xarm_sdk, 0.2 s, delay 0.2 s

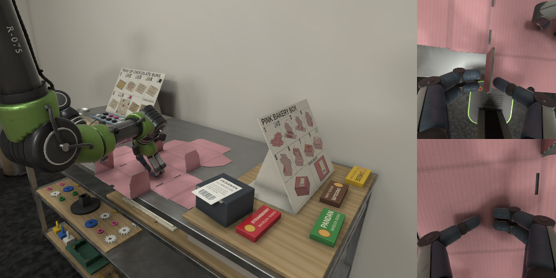R 493 -20 5, 21 1 -98, 3 -100 0, 20, tips 0 -19 130, 12 19 131, -12 17 130. L 371 111 44, 37 1 -93, 2 -100 0, 20, tips 0 19 129, 12 -18 131, -12 -18 131. Base. Camera -11 -745 463, 69 63 -35, 68 -73 2
right.set_servo_cartesian([493.2, -19.6, 5.1, -179.9, -12.1, 1.6])
right.set_gripper_position(133)
right.move_thumb(0.0, -18.8, 129.5)
right.move_index(11.5, 18.7, 130.8)
right.move_middle(-11.5, 17.2, 130.2)
left.set_servo_cartesian([371.0, 111.1, 43.5, 180.0, -21.8, 1.4])
left.set_gripper_position(135)
left.move_thumb(0.0, 19.1, 129.5)
left.move_index(11.5, -18.0, 130.7)
left.move_middle(-11.5, -18.2, 130.9)
base.move(0.0, 0.0, 0.0)

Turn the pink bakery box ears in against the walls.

right.set_servo_cartesian([491.7, -20.0, 1.9, -180.1, -12.0, 1.6])
right.set_gripper_position(157)
right.move_thumb(0.0, -20.3, 130.3)
right.move_index(11.5, 18.7, 130.6)
right.move_middle(-11.5, 20.8, 133.2)
left.set_servo_cartesian([371.9, 112.2, 44.1, 180.1, -21.9, 1.3])
left.set_gripper_position(134)
left.move_thumb(0.0, 19.3, 129.6)
left.move_index(11.5, -18.5, 131.0)
left.move_middle(-11.5, -18.4, 130.8)
base.move(0.1, 0.1, 0.0)
